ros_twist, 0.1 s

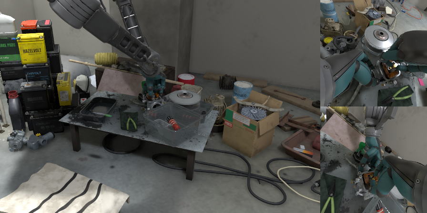R 490 14 95, 1 -1 -100, 40 92 -1, 5, tips 17 33 107, 18 61 108, 6 44 74, -10 40 66. L 477 63 58, -28 -70 -66, -89 -8 46, 17, tips 15 -24 125, 15 -69 125, 7 -43 68, -10 -41 61. Base. Camera 459 -1126 639, 4 89 -46, 100 -4 2

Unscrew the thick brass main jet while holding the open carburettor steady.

right_twist: {linear: {x: -0.005, y: 0.001, z: 0.000}, angular: {x: 0.01, y: 0.00, z: -0.64}}
right_gripper: {position: 0.004}
right_thumb: {thumb_x: 0.000, thumb_y: 0.000, thumb_z: 0.000}
right_index: {index_x: 0.000, index_y: 0.000, index_z: 0.000}
right_middle: {middle_x: 0.000, middle_y: 0.000, middle_z: 0.000}
right_ring: {ring_x: 0.000, ring_y: 0.000, ring_z: 0.000}
left_twist: {linear: {x: 0.000, y: 0.000, z: 0.000}, angular: {x: 0.00, y: 0.00, z: 0.00}}
left_gripper: {position: 0.002}
left_thumb: {thumb_x: 0.000, thumb_y: 0.000, thumb_z: 0.000}
left_index: {index_x: 0.000, index_y: 0.000, index_z: 0.000}
left_middle: {middle_x: 0.000, middle_y: 0.000, middle_z: 0.000}
left_ring: {ring_x: 0.000, ring_y: 0.000, ring_z: 0.000}
cmd_vel: {linear: {x: 0.000, y: 0.000}, angular: {z: 0.00}}
